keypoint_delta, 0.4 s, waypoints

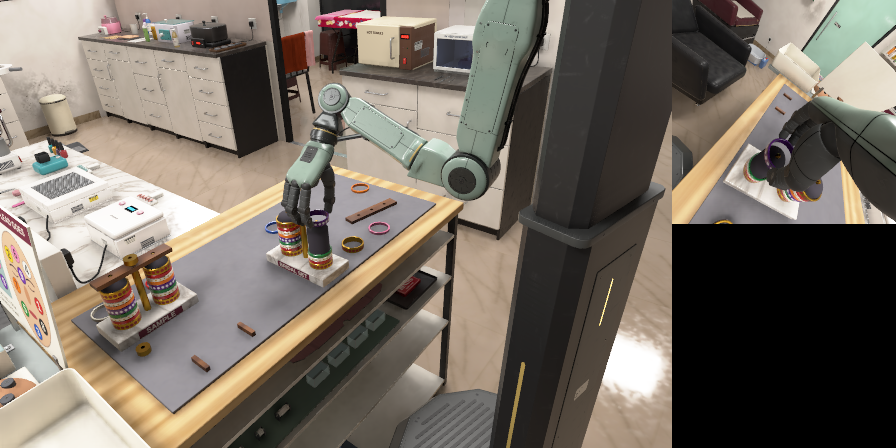R -84 549 971, 1 100 -1, -64 0 -77, 54, tips 20 18 149, 27 91 150, 5 91 150, -16 84 146. Base. Camera 723, -4 51 86, 100 7 0

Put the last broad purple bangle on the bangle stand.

R501555500490499488509499511t500506499i500496499m500497499r500500500 B500500500
